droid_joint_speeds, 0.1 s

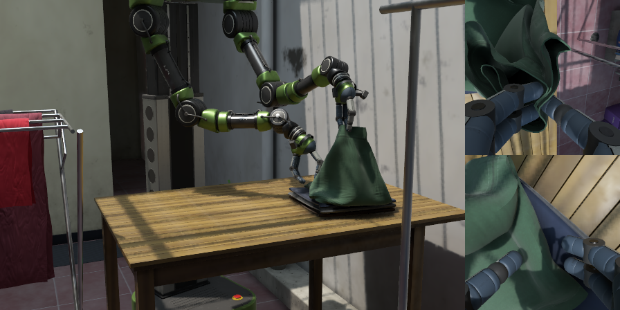R joints -35 19 73 -32 -40 -158, 636 76 902, 36 -11 -93, -87 -40 -29, 38, tips 0 -28 146, 12 27 147, -12 28 147. L joints -5 35 79 23 -58 158, 784 99 1091, 30 -19 -93, 85 -40 35, 0, tips 0 6 146, 12 -8 148, -12 -9 147. Torso joints 713. Base. Camera 1918 -1272 1328, -77 61 -18, 62 78 -1

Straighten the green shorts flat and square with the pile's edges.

[-0.01, 0.00, 0.25, 0.12, -0.22, -0.17, 0.71, 0.000, 0.000, 0.000, 0.000, 0.000, 0.000, 0.000, 0.000, 0.000, 0.00, 0.00, 0.00, 0.00, 0.00, 0.00, 1.00, 0.000, 0.000, 0.000, 0.000, 0.000, 0.000, 0.000, 0.000, 0.000, 0.000, 0.000, 0.000, 0.00]
